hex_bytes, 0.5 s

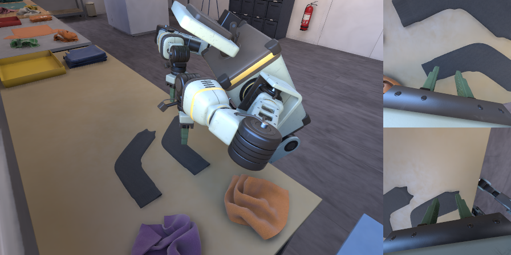R -76 527 909, -12 99 -7, 56 13 82, 39. L -27 527 618, -9 99 -11, -9 10 99, 39. Base. Camera 626, 0 61 79, 100 0 0

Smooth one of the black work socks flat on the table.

6D181E88973A77C5E2ABC6DF6738AE7797293FFAB9800800800
